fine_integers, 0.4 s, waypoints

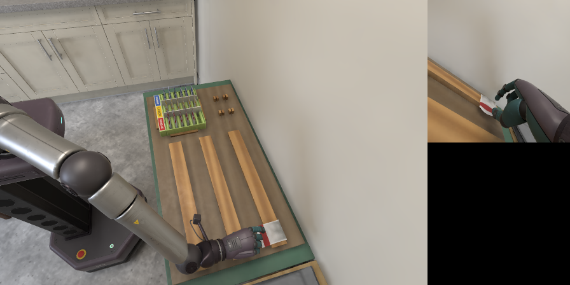R 718 -418 61, 69 0 -72, 72 0 69, 5, tips 16 38 123, 21 71 126, 7 45 63, -10 43 56, -21 42 51. Base. Camera 519 -515 808, 18 54 -82, 96 -26 3
71807,-41762,6099,17741,17771,7097,498,1639,3819,12289,2120,7142,12567,671,4491,6308,-984,4317,5621,-2119,4152,5130,0,0,0

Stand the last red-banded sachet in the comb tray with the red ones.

71842,-41573,6150,17746,17746,7081,459,1642,3827,12289,2086,7081,12588,669,4493,6299,-1004,4302,5583,-2112,4080,5138,-17,-5,0
